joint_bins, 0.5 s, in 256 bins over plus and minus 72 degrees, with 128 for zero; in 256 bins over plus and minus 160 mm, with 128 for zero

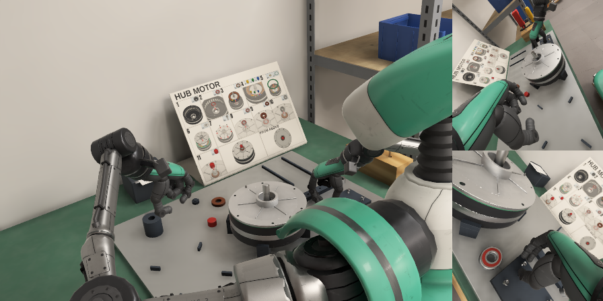R joints 31 60 -32 128 48 -68 26, 459 -178 37, 3 1 -100, 91 42 3, 19, tips 15 30 124, 24 63 125, 6 64 126, -10 40 66, -21 39 60. L joints 84 67 -60 100 111 -80 -39, 484 236 191, -1 0 -100, -31 95 0, 16, tips 17 -25 106, 17 -69 108, 6 -44 74, -10 -40 66, -21 -39 60. Torso joints 236. Base. Camera -269 554 742, 76 -46 -46, -56 -83 -9

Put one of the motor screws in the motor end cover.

127 128 129 129 128 128 129 9 128 135 128 128 121 128 128 120 128 128 128 128 128 128 128 128 128 128 128 128 128 128 42 128 128 128 128 128 128 128 128 128 128 128 128 128 128 128 128 128 128 128
